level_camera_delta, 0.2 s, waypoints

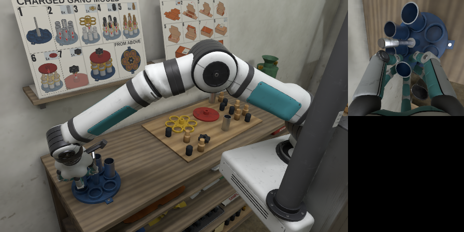R -272 629 641, -9 88 47, -27 44 -86, 34, tips 0 -25 146, 23 -7 146, 16 21 146, -14 20 146, -23 -8 146. Base. Camera 723, 4 52 86, 100 -7 0

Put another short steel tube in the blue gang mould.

R499502500493500496485t500508496i486504493m492489493r509489493l511503495 B500500500
